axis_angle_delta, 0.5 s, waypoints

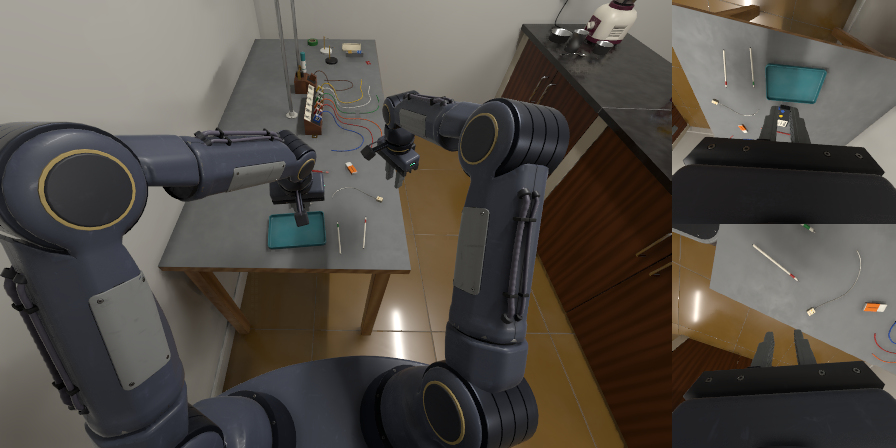R 602 -254 191, 6 -9 -99, 91 41 2, 28. L 513 7 225, 31 -2 -95, 4 100 0, 16. Camera 47 -11 767, 59 -8 -80, -14 -99 0

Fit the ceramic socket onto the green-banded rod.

right position: 6.6 0.5 -6.7; rotation: -0.04 -0.11 -0.99 34.3
left position: 0.0 0.0 0.0
